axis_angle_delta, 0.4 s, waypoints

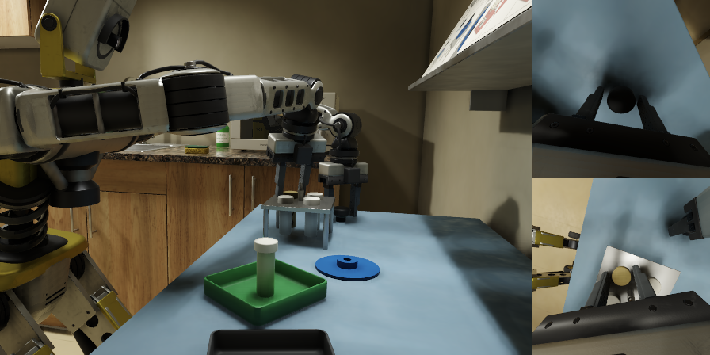R 452 119 913, -12 23 -97, 89 45 0, 40. L 566 244 842, 0 0 -100, 85 53 0, 60. Base. Camera 517 -711 1062, -14 98 -15, 99 14 2

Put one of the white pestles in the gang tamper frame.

right position: 0.0 0.0 0.6; gripper: 1.8
left position: 0.0 0.0 0.0
base: 0.0 0.0 0.0
